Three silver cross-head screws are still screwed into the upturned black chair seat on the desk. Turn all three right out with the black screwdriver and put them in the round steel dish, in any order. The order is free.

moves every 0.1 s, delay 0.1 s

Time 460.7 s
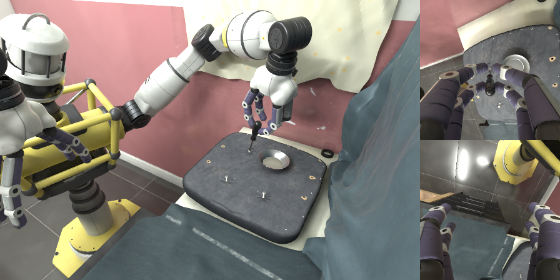C536 R390613361500600500524500597202t529383735i529616735m471616735r471384735e312584291 L551612437497596527550525417012t529519735i529482735m471478735r471524735e500559515

L503503489497546511500e506507495
L501504488497547512500e506507495
L498503489497548512500e505505495
L496502490497547512500e504504497
L494503490497546512500e503504498
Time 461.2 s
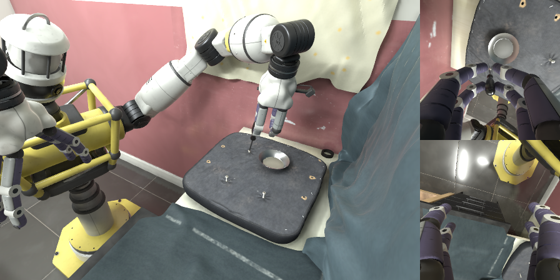C536 R390613361500600500524500597202t529383735i529616735m471616735r471384735e312584291 L552613432497597524469522408012t529519735i529482735m471478735r471524735e503562513

L493503491497546512500e503503498
L491501493497547512500e502502499
L489501495497548512500e500500501
L489500497497547512500e499499501
L489500499497547513500e498498501
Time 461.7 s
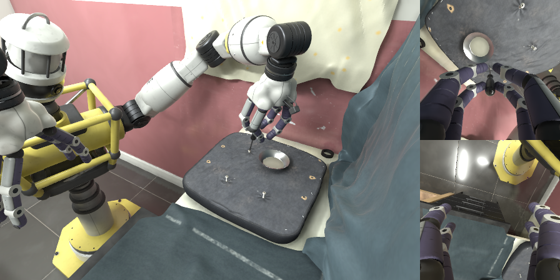C536 R390613361500600500524500597202t529383735i529616735m471616735r471384735e312584291 L547614427496597522406503467012t529519735i529482735m471478735r471524735e504563512

L489499501498547513500e497497502
L488498503498547512500e497496503
L490499504497544511500e496495505
L493499505498536510500e496496504
L496501504499523507500e498498502
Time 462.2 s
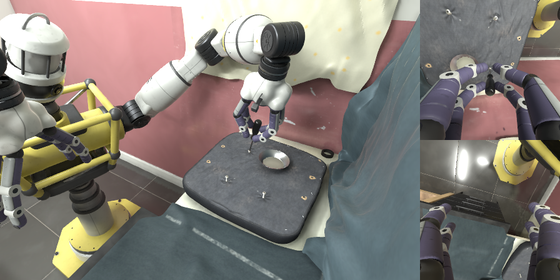C536 R390613361500600500524500597202t529383735i529616735m471616735r471384735e312584291 L541614428493597522421481559012t529519735i529482735m471478735r471524735e502561515

L500503500500500500500e501501500
L504505498502477494500e503503499
L509506496503459490500e499498496
L512506496503449488500e492491495
L513506498503446486500e489488496
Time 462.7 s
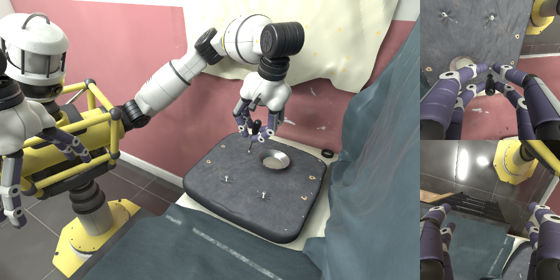C536 R389613361500600500524500597202t529383735i529616735m471616735r471384735e312583291 L542614427493597523407485533012t529519735i529482735m471478735r471524735e500559512

L514505501502448486500e488487497
L513504503502449486500e488488499
L512504505502451486500e490490501
L511503507502452486500e494494504
L510502510502451486500e499499507
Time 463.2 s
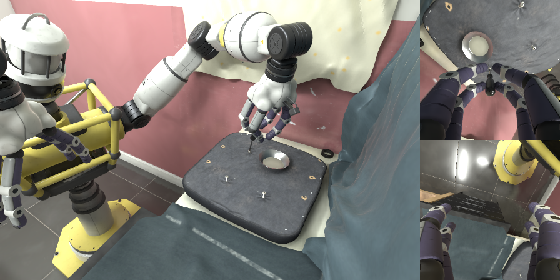C536 R390613361500600500524500597202t529383735i529616735m471616735r471384735e312584291 L548615428495597523413508451012t529519735i529482735m471478735r471524735e495554509

L509502511502452487500e502501509
L506502512502452487500e502501509
L504501512503455487500e501501509
L502501512503454487500e501502509
L500501512503454487500e501501510
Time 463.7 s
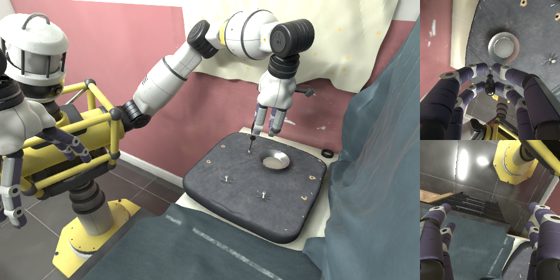C536 R389613361500600500524500597202t529383735i529616735m471616735r471384735e312584291 L552613433497597525496525403012t529519735i529482735m471478735r471524735e495553513

L498501512503454487500e501501509
L496501511504454488500e500500508
L494502510504453488500e500500507
L492502508504454488500e500500507
L491502507503456488500e500500506
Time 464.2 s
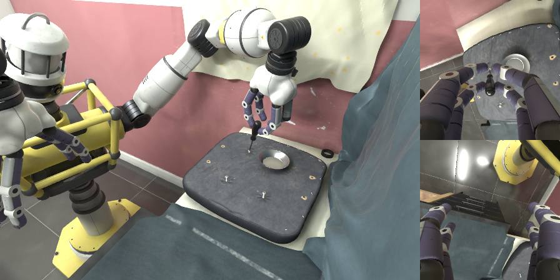C536 R389613361500600500524500597202t529383735i529616735m471616735r471384735e312584291 L550612439496596527576520438012t529519735i529482735m471478735r471524735e495553517

L491503505503456489500e499500505
L490503503504456489500e500500502
L490503502504455489500e500500501
L490504500504456490500e500500501
L490504498503456490500e500500500
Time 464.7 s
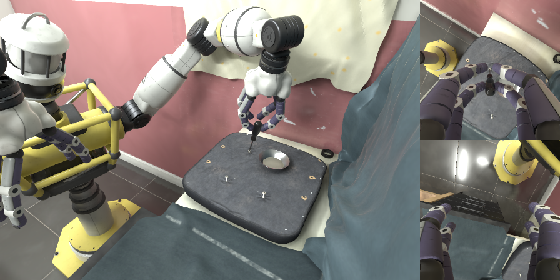C536 R389613361500600500524500597202t529383735i529616735m471616735r471384735e312584291 L544611440495596528600503508012t529519735i529482735m471478735r471524735e494552519

L491505496503456489500e500500499
L492505495504455489500e500501498
L493505494503456490500e501500496
L494506492503455490500e501500495
L496506492503455490500e501501495
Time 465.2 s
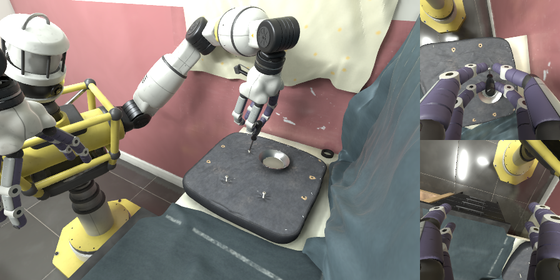C536 R389613361500600500524500597202t529383735i529616735m471616735r471384735e312584291 L539611437492596527553481582012t529519735i529482735m471478735r471524735e492551518

L498506492503460491500e508508497
L499506493502468493500e516516500
L500506496501479496500e515515501
L501505499500491499500e508508501
Le504504501
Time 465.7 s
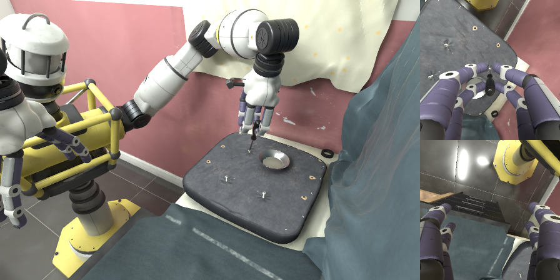C536 R389613361500600500524500597202t529383735i529616735m471616735r471384735e312584291 L538612433492596525498475597012t529519735i529482735m471478735r471524735e496555517

L501504501
hold
hold
hold
hold
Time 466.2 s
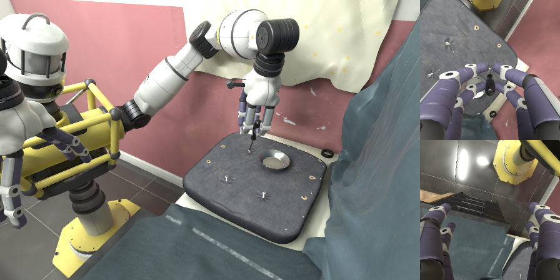C536 R389613361500600500524500597202t529383735i529616735m471616735r471384735e312584291 L538612433492597525497475597012t529519735i529482735m471478735r471524735e496555518

hold
L501501503500511504500
L501499505499523507500m500548475e504505501
L503498507498532509500e499499502
L503497509498539510500e496495503
L505498509498541510500e496495502
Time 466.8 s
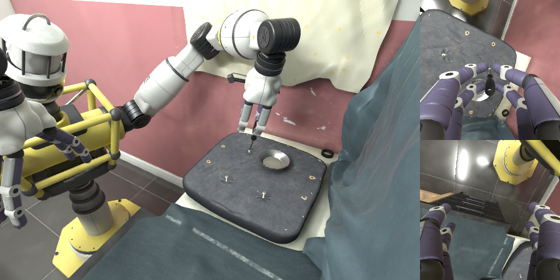C536 R390613361500600500524500597202t529383735i529616735m471616735r471384735e312583291 L538611436491596526537479591012t529519735i529482735m471478735r471524735e497555519

L507499508498541510500e496496501
L508499507498542511500e496497500
L508499506498542510500m500548474e498497499
L509499504498544510500e499498499
L510500502498543510500e500500498
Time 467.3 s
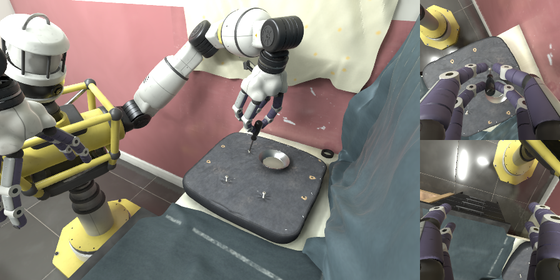C536 R390613361500600500524500597202t529383735i529616735m471616735r471384735e312584291 L542611440492596528590495543012t529519735i529482735m471478735r471524735e496554519

L511501501498544510500e501501497
L511501499498543510500e502502498
L510501497497544511500e504503497
L510502495497544511500e504505497
L509503494498545510500e505506496
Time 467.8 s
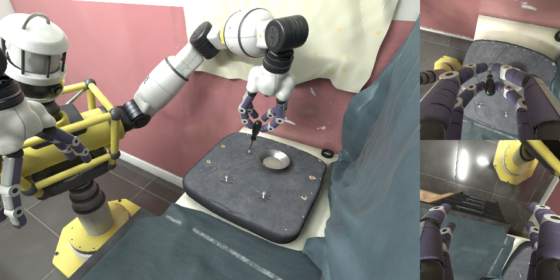C536 R389613361500600500524500597202t529383735i529616735m471616735r471384735e312583291 L548611440495596528591516462012t529519735i529482735m471478735r471524735e497556517

L508503492498545510500e505506496
L506502491497545511500e506506496
L504503490497547512500e506506496
L503504490497547512500e506507496
L500503489497547512500e505507496
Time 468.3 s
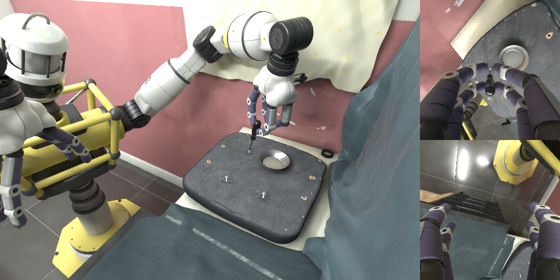C536 R390613361500600500524500597202t529383735i529616735m471616735r471384735e312583291 L552612435497596526525526407012t529519735i529482735m471478735r471524735e501559515

L498503489497547512500e505506497
L496503489497548512500e504505497
L494502490497546512500e502503498
L493502491497547512500e502503498
L491501493497547512500e502502500
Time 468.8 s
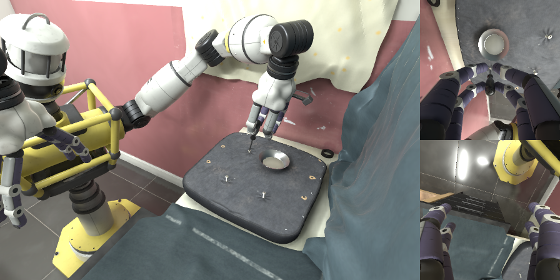C536 R390613361500600500524500597202t529383735i529616735m471616735r471384735e312584291 L550614429497597523430514430012t529519735i529482735m471478735r471524735e503563512

L490501495497547512500e501501501
L489500497497547512500e499498501
L488500499498547513500e498498501
L488500501498547513500e497497502
L489499503497546512500e497496504
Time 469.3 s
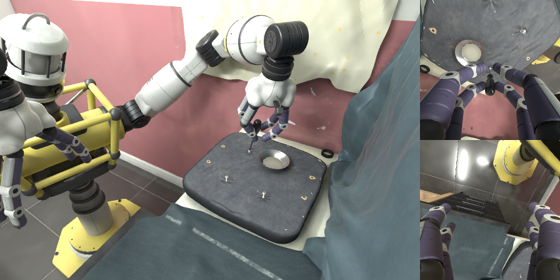C536 R390613361500600500524500597202t529383735i529616735m471616735r471384735e312584291 L545614427495597522400493504012t529519735i529482735m471478735r471524735e503563513

L490498504497545512500e496495505
L492499505498537510500e496496504
L496501504499522506500e498498502
L501503501501500500500e501501500
L505505498502477495500e503503498
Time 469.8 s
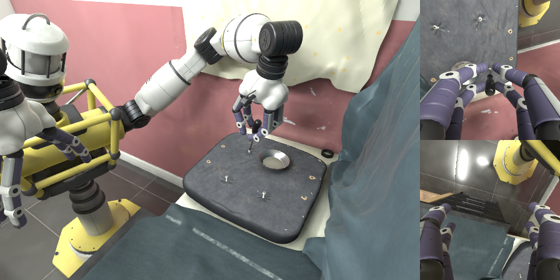C536 R389613361500600500524500597202t529383735i529616735m471616735r471384735e312584291 L540613429492597522430479569012t529519735i529482735m471478735r471524735e502561515

L509506496502460490500e498498496
L512506496503450487500e492492495
L513506498503446486500e490488495
L514505501502447486500e489487497
L513504503501450486500e488488500
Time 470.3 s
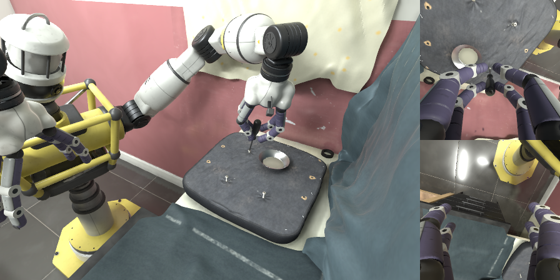C536 R389613361500600500524500597202t529383735i529616735m471616735r471384735e312583291 L545614427494597523400495494012t529519735i529482735m471478735r471524735e498556511

L512503505502451486500e489489501
L511503507502451486500e494494503
L510502510502451486500e499498507
L509502511502452487500e501501509
L507502511502452487500e502502509
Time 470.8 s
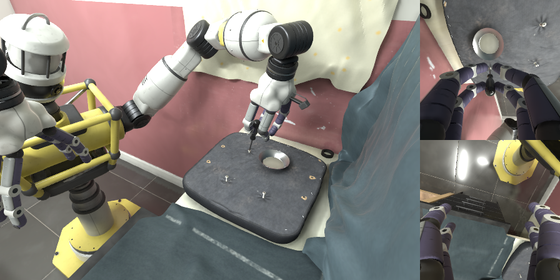C536 R389613361500600500524500597202t529383735i529616735m471616735r471384735e312583291 L551614430497597524445518418012t529519735i529482735m471478735r471524735e495553510

L504501512503454487500e502502509
L501501512503454487500e501501510
L500501512503454487500e500501510
L498501512503454487500e500501509
L496501511503455488500e500501509
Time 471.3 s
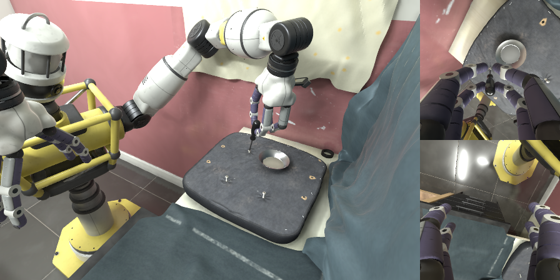C536 R389613361500600500524500597202t529383735i529616735m471616735r471384735e312584291 L552612435497597526524525406012t529519735i529482735m471478735r471524735e495553514

L494501510504453488500e500500508
L493502508504454488500e500500507
L492502507503456488500e500500507
L491502505503456489500e499500505
L490503504504455489500e499500503
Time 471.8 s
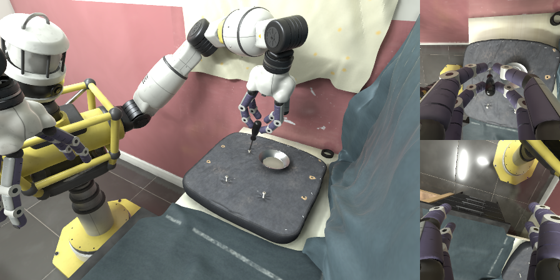C536 R389613361500600500524500597202t529383735i529616735m471616735r471384735e312584291 L547611440496596527593513466012t529519735i529482735m471478735r471524735e494552518

L490503502504455489500e500500501
L490504500503456489500e500500501
L490504498503456490500e500500500
L491504496503456490500e500500498
L492505495504455489500e500500497
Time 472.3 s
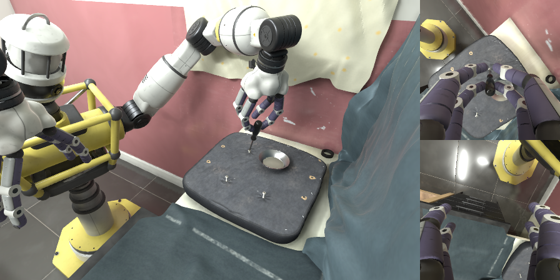C536 R389613361500600500524500597202t529383735i529616735m471616735r471384735e312584291 L541611439493596527588493547012t529519735i529482735m471478735r471524735e493551519

L493505494503456490500e501500496
L495506492503456490500e501500496
L496506491503455490500e502501495
L497506491503460491500e507507497
L499506493502467493500e515515500
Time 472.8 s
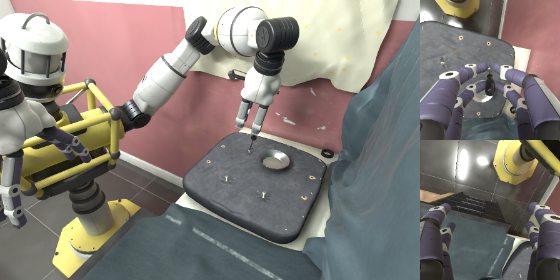C536 R389613361500600500524500597202t529383735i529616735m471616735r471384735e312583291 L538611436492596526530477593012t529519735i529482735m471478735r471524735e492551517

L501505496501479496500e515516502
L501505499500491499500
hold
L501504501
hold
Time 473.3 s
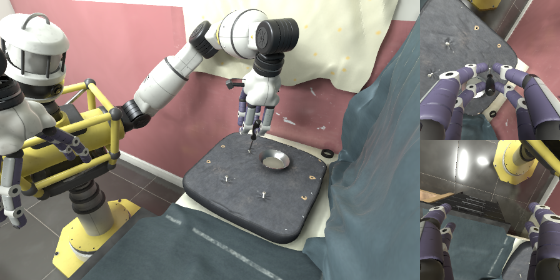C536 R389613361500600500524500597202t529383735i529616735m471616735r471384735e312583291 L538612433492597525497475597012t529519735i529482735m471478735r471524735e496555517

hold
hold
hold
hold
L501501503500510503500
L501498505499522506500e504505502
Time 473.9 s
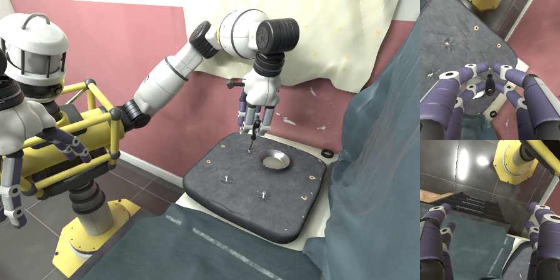C536 R389613361500600500524500597202t529383735i529616735m471616735r471384735e312584291 L538612433492597525498475597012t529519735i529482735m471478735r471524735e496555517

L503498508498533509500e500500502
L503497509498539511500e496496502
L505498509498541511500e495494501
L507499508498541510500e496495501
L507498507498541510500e497496500
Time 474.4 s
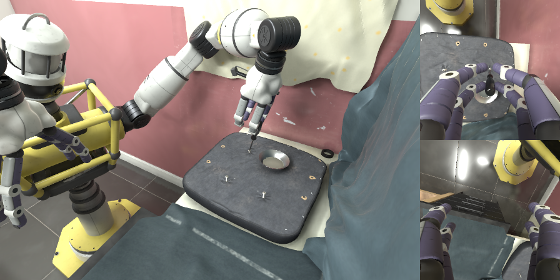C536 R390613361500600500524500597202t529383735i529616735m471616735r471384735e312583291 L540611438491596527564485575012t529519735i529482735m471478735r471524735e496554519

L509499506498543510500e497497499
L510500504498543510500e498498498
L510500502498544510500e500500498
L510500500498544510500e502502498
L510501499498543510500e503503497
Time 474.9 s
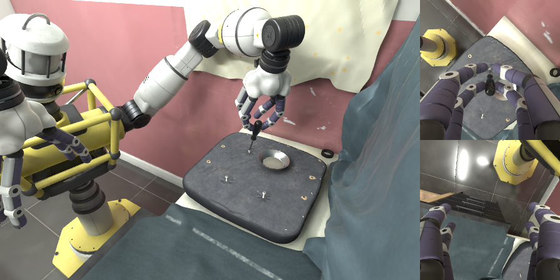C536 R390613361500600500524500597202t529383735i529616735m471616735r471384735e312584291 L545610440494596528600505504012t529519735i529482735m471478735r471524735e496555518

L511501497498545511500e503503497
L510502496497545511500e504503496
L509502494497544511500e505505497
L508503492497545511500e506507496
L506503491498545511500e506507495
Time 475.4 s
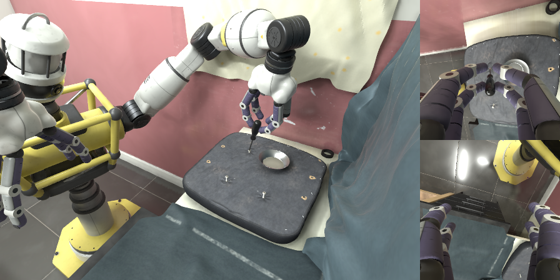C536 R389613361500600500524500597202t529383735i529616735m471616735r471384735e312583291 L550611439496596527571522433012t529519735i529482735m471478735r471524735e498557517

L504504490498546511500e506507496
L503503489497546511500e505506496
L501503489497546512500e504506497
L498503489497548512500e505506497
L496503490497547512500e504505498
